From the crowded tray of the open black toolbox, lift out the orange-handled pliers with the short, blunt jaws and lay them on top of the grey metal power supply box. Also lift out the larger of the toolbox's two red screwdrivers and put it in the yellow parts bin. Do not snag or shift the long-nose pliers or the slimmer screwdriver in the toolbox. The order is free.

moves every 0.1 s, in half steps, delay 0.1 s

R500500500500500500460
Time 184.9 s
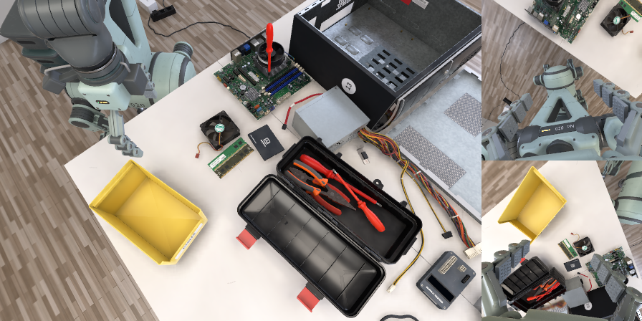C567 R451614318500600500509500600116e441567401 L449608428500600500491500400116e443562512

R504502501500496500460 L503500503
R511504503497488500460 L504500507
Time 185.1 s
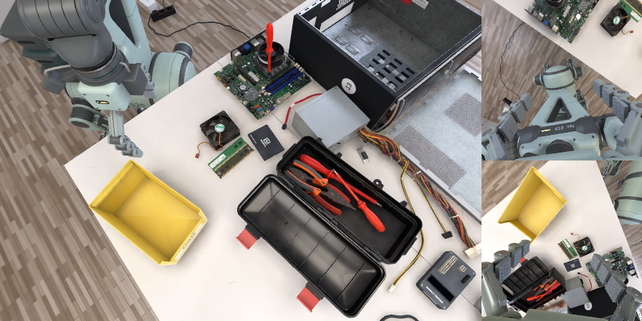C567 R451614318500600500509500600116e441567401 L449608428500600500491500400116e444562512

R524508504496478501500 L509500514
R533510507494470500500 L513500521
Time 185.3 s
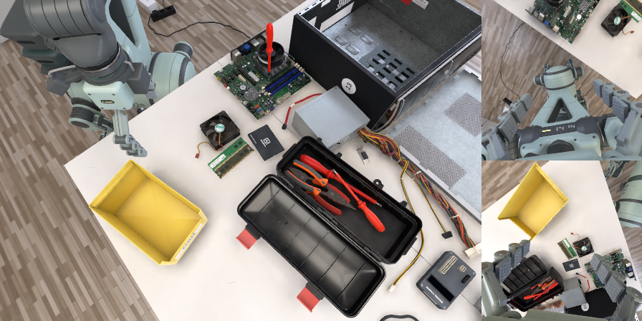C567 R453614318500600498503502600114e441567402 L449608429500600500491500400116e444562513

R545514508492460500460 L519500527
R554518510490448502460e500504523 L523500534
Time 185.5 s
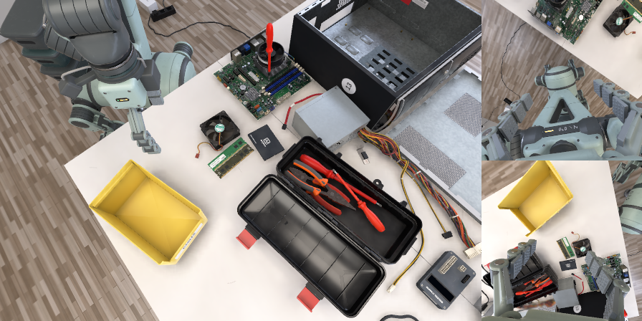C567 R457616319500600496490504599092e441568403 L451608432500600500491500400116e444562515

R561520512489442503460e499502524 L525502538
R564520512487440502460e500504523 L525500538
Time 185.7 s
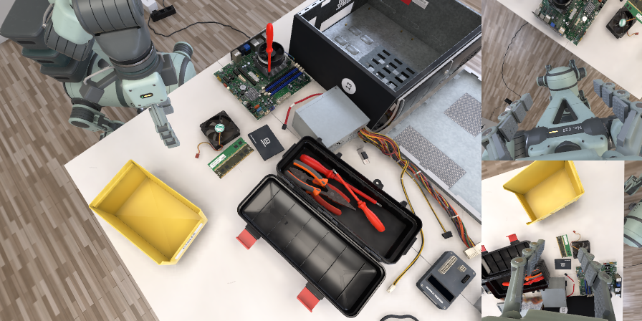C567 R463618320500600492469507595062e442568406 L454608436500600500491500400116e445564518

R567520512487438502474e502506521 L525498538
R568522513487438502500e500504517 L523500536
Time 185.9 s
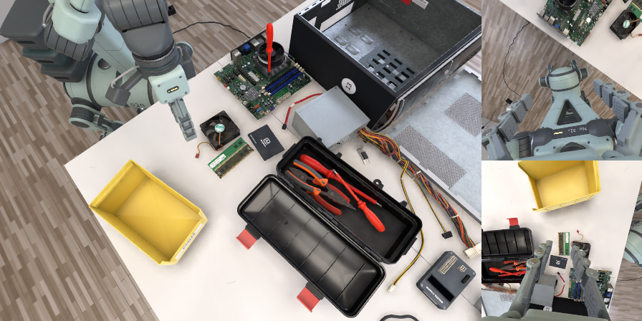C567 R470620321502599488448511585033e442569408 L456608440500600500491500400116e445565522

R565522513490438502500 L522500532
R565520513490438502500 L519500529
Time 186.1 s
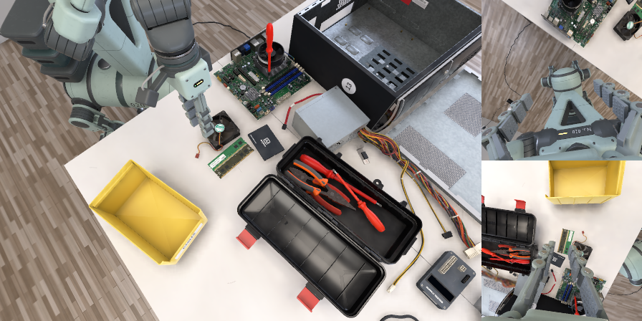C567 R478623323504599484429514569029e442569410 L459608444500600500491500400116e446566525

R567520512486438503500 L515500522
R568522513486438506500 L510500515
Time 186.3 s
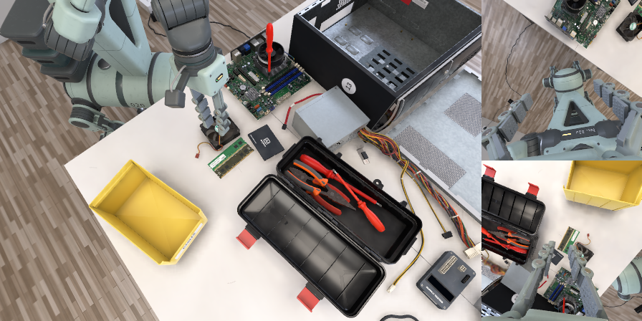C567 R485625324507598481415515550029e442570411 L461608447500600500491500400116e446568528

R565522513486438509500 L504500507
R565522510485440510500e507506504 L501500501e494496500
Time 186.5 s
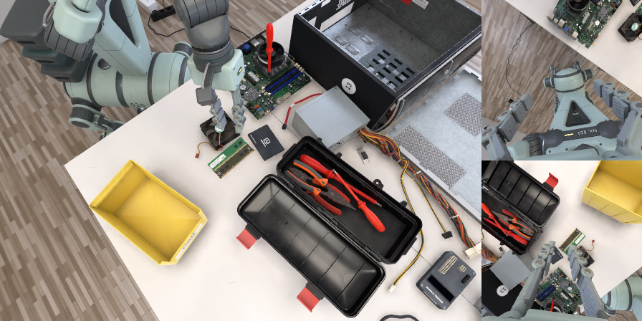C567 R493627326508597478405515528029e443571412 L462608448500600500491500400116e446568529

R565520513483440512500
R565520513482440513500
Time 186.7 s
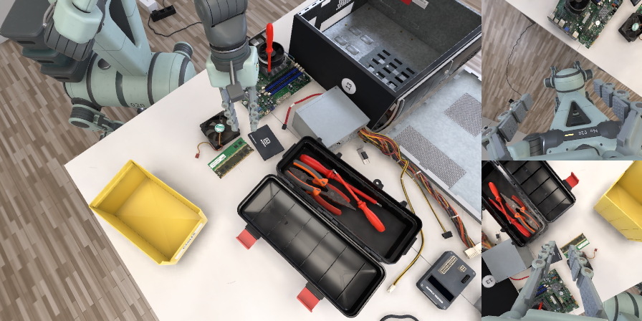C567 R500630327510596474401511504029e444572412 L462608449500600500491500400116e446568530

R567522512482440513500
R567522512482440513500
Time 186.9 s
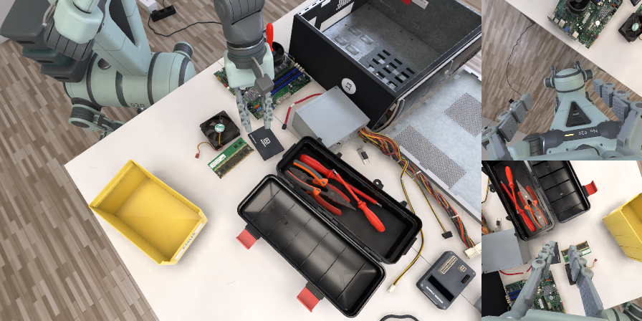C567 R507632329511595470402505481029e446574413 L462608448500600500491500400116e446568530

R565520513482442513500
R565520513482442513500e511510494
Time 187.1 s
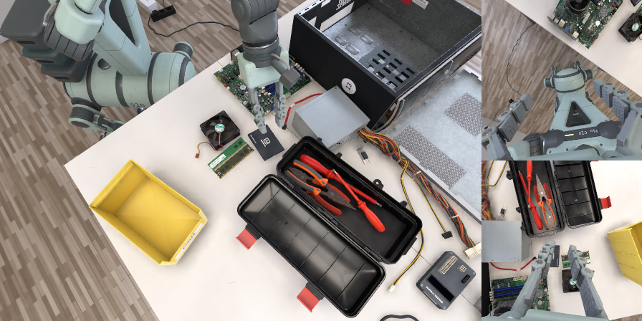C567 R515634330513593466409498459029e448576413 L462608448500600500491500400116e446568530

R564522512485444513500
R558522509486450512500
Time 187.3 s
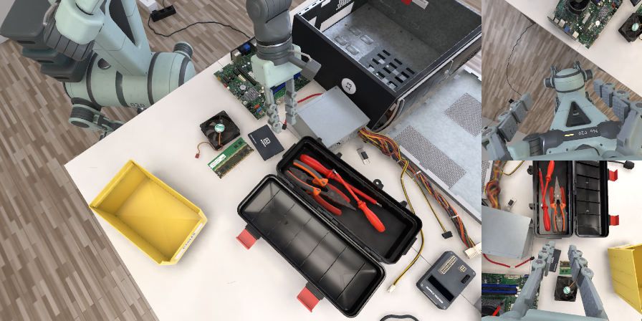C567 R522637331516591463420490440029e449577412 L462608448500600500491500400116e446568530

R550538501487464507500
R541562489493478504500
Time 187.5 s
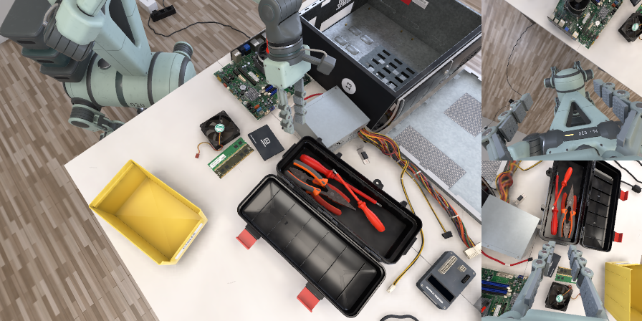C567 R528640332519590461433483428029e451579411 L462608448500600500491500400116e446568530

R531566483
R518550484
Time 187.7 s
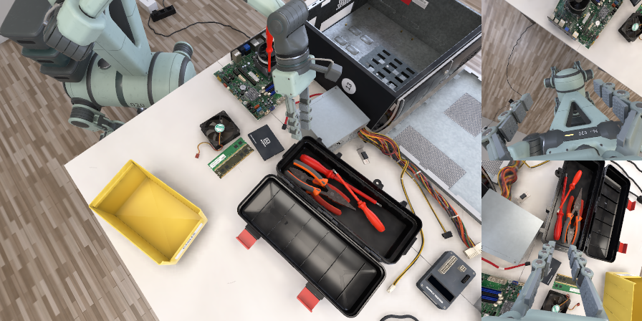C567 R532647331519590461438480424029e454583409 L462608448500600500491500400116e446568530

R510526493
hold
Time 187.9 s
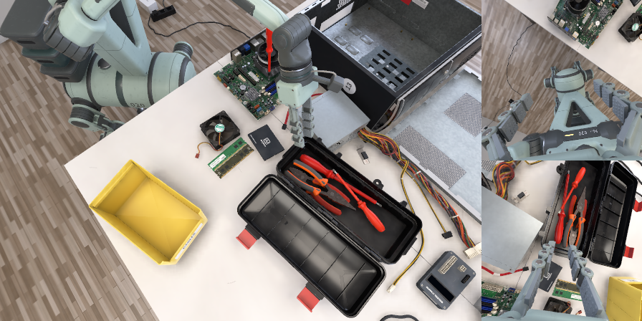C567 R534652329520590461438481424029e456586407 L462608448500600500491500400116e446568530

hold
R499502499
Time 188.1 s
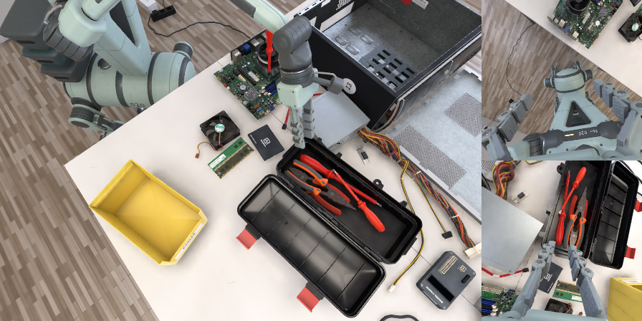C567 R534652329520590461437481424029e457586407 L462608448500600500491500400116e446568530

R503514494499498499500
R505528489499496499500
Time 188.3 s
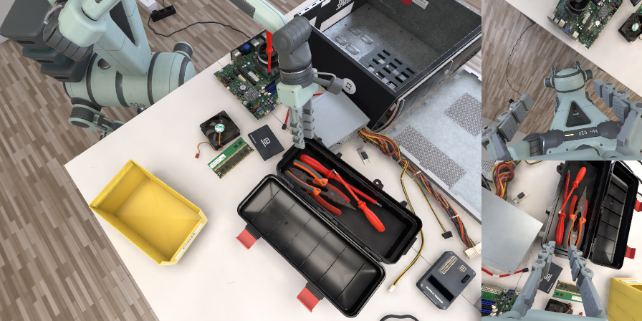C567 R534653329520590461438481424029e457586407 L462608448500600500491500400116e446568530

R505538486500496500500
R508540486500496500500
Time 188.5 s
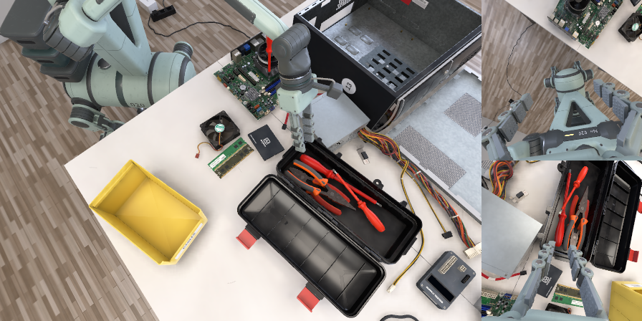C567 R535656327521589461439481423029e457587406 L462608448500600500491500400116e446568530

R511540486
R514540488
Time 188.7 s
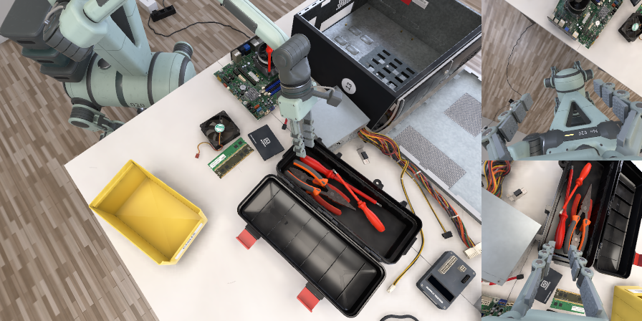C567 R536661326522589461440481423029e459589405 L462608448500600500491500400116e446568530

R511532491
R510524493
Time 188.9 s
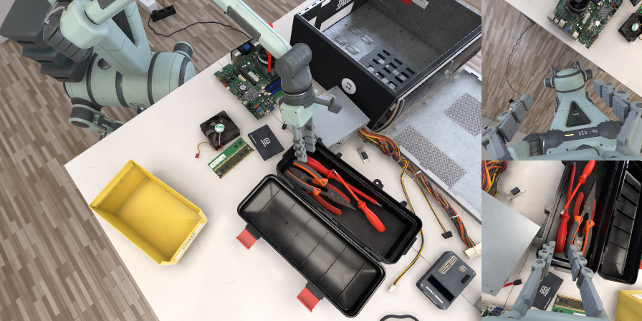C567 R537665325521590461440481423029e460592403 L462608448500600500491500400116e446568530

R507518493e504506484 L500500500
R506518494e503504486
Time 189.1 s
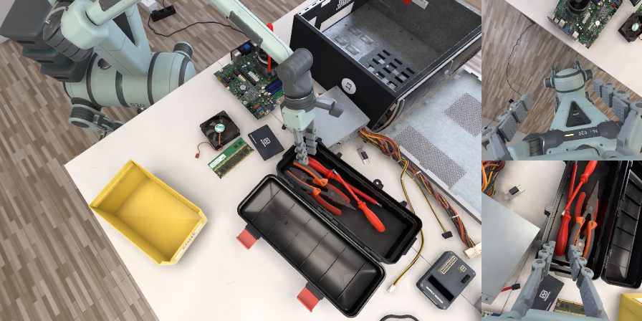C567 R538668324522589461440481423029e461594402 L462608448500600500491500400116e446568530

R504510499e503504494
Re503504500
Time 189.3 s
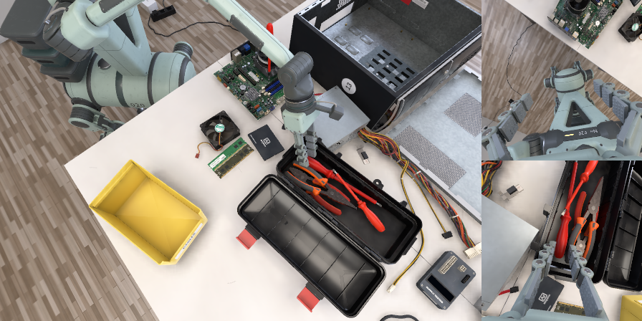C567 R539669323522589461440481423028e461594400 L462608448500600500491500400116e446568530

hold
R501502501500500500471
hold
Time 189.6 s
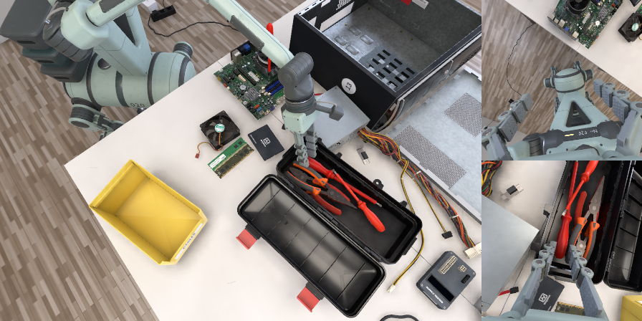C567 R539669323522589461440481423029e462594400 L462608448500600500491500400116e446568530

hold
hold
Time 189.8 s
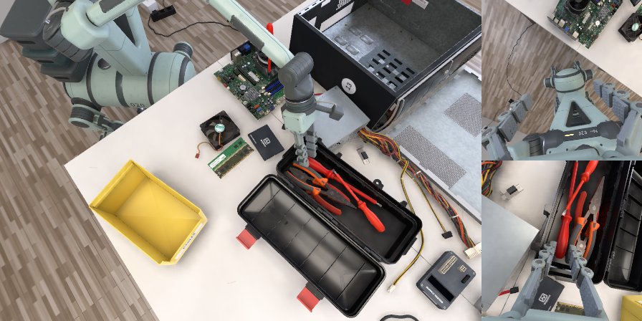C567 R539669323522589461440481423029e462594400 L462608448500600500491500400116e446568529

hold
hold
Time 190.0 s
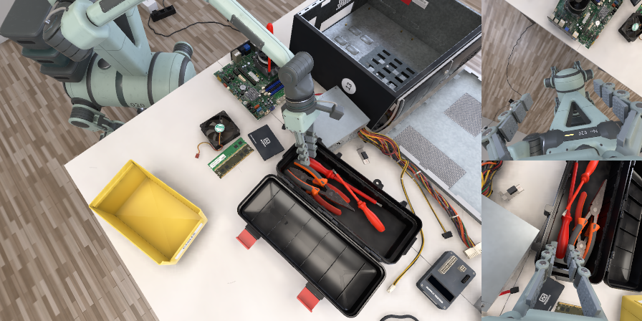C567 R539669324522589461440480423021e462594400 L462608448500600500491500400116e446568529

hold
hold
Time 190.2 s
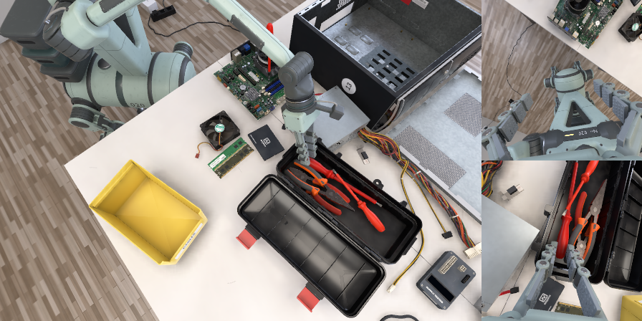C567 R539669324522589461440480423020e462594400 L462608448500600500491500400116e446568529

R503496500506500506500
R503486500511500511500e505512472
